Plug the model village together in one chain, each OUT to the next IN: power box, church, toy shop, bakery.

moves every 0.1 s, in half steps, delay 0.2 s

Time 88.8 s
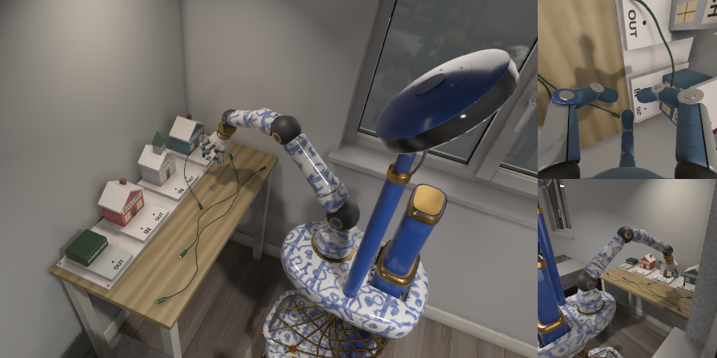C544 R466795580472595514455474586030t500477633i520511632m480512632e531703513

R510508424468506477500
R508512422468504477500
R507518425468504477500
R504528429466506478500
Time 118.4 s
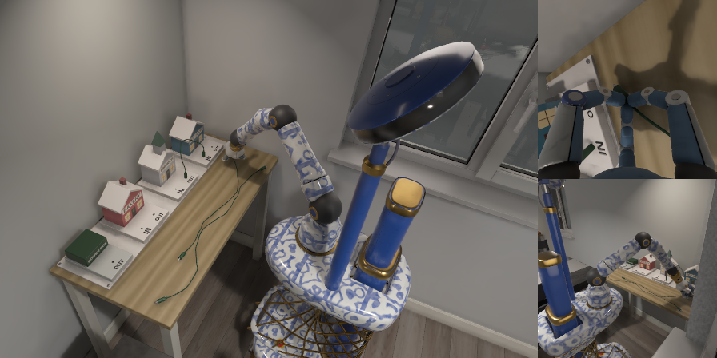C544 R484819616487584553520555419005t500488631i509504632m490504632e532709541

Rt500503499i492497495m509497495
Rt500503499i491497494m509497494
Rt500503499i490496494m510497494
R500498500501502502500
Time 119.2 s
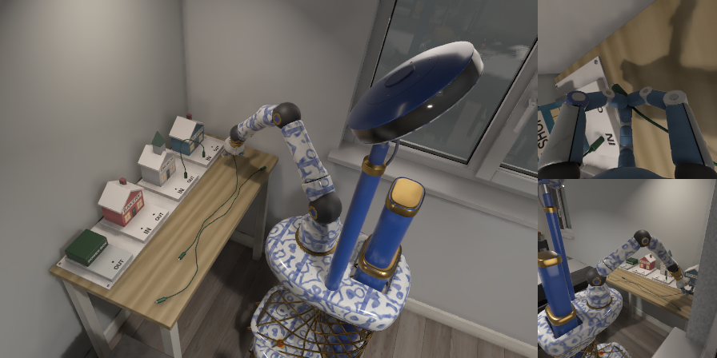C544 R484814614486585551511553416001t500492630i508503632m491503632e535707540

R489470470484528518500
R488470466485528520500
R487474464485528520500
R485476461484528518500
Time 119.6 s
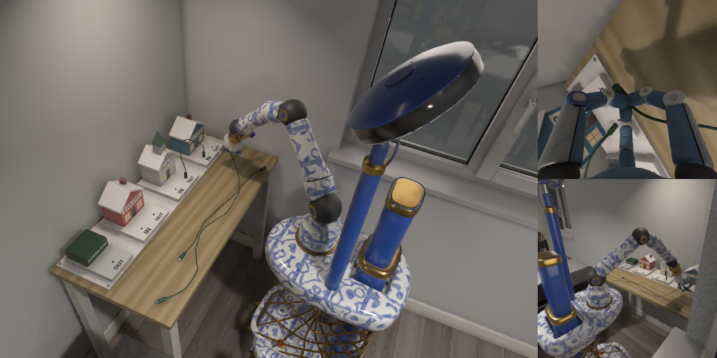C544 R481808609484588545489544411001t500492630i508503633m491503633e539702538

R484480459484528518500
R484480459485528520500
R484482457485528520500
R484482457484528518500
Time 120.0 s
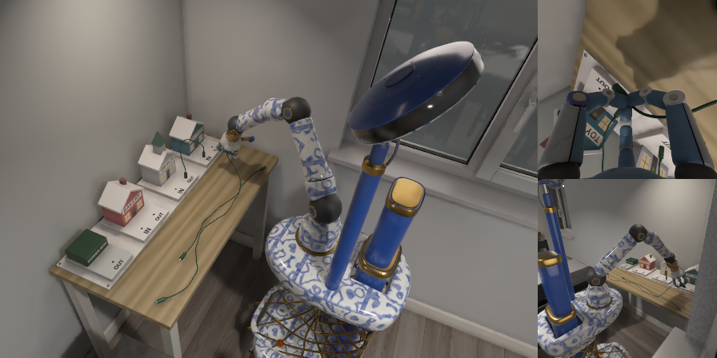C544 R478803600481590539465530412001t500492630i508503633m491503633e541698535

R482484453484528518500
R482484453485528520500
R480486454485528520500
R480486454484528518500
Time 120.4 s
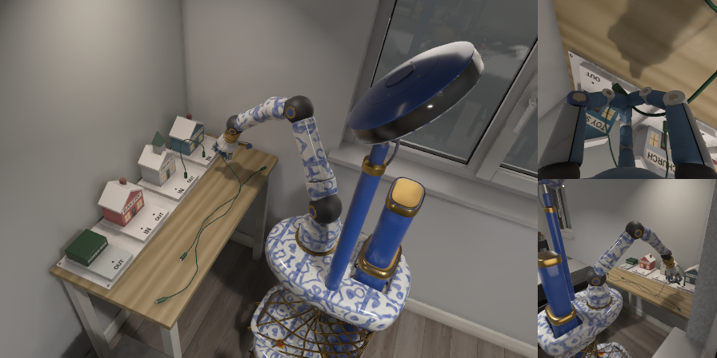C544 R474800590476591533443514419001t500492630i508503633m491503633e543694531

R480488454484528518500t500505497i488495491m512496491
R479490452485528520500
R477490453485528520500
R477490453484528518500i487495491m513495491
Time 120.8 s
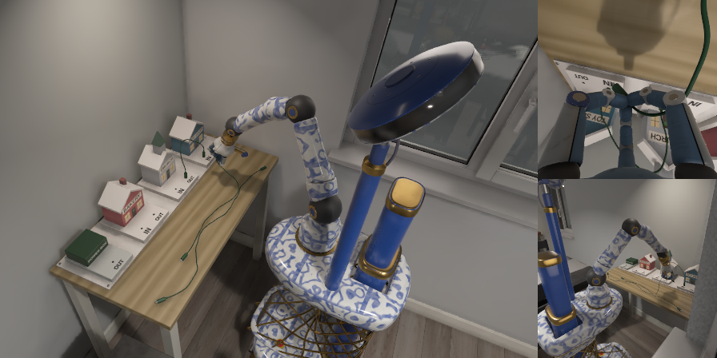C544 R469797579469591528426496433001t500492630i508503633m491503633e543691526

R478490455485528520500
R477492453485528520500
R476492454485528520500t500506497i487494490m513495490
R475494457485526520500
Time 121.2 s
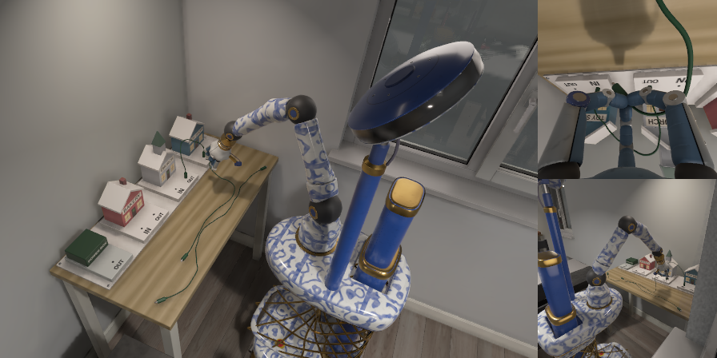C544 R464795568461589525414475455001t500492630i508503633m491503633e543688521

R475494458484526518500t500507496i485493489m515494489
R474494459484528518500i485493488m515494488
R473496457485528520500t500507495
R472496460485528520500i484493487m516493487
